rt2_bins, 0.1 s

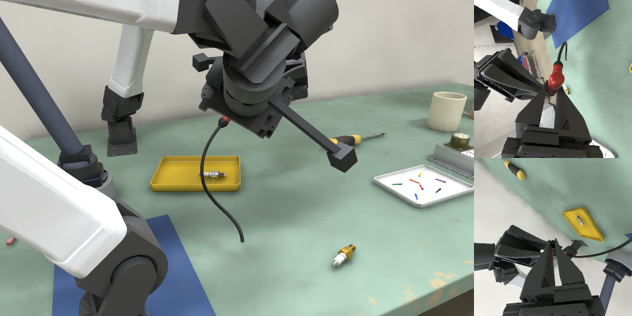R 289 -140 964, 22 84 -49, -60 -28 -75, 9. L 265 -97 967, -33 -77 -55, 37 42 -82, 19. Camera 107 -576 1124, 26 87 -41, 96 -29 0

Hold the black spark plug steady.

0 128 128 128 129 127 128 241 128 128 128 126 131 129 206
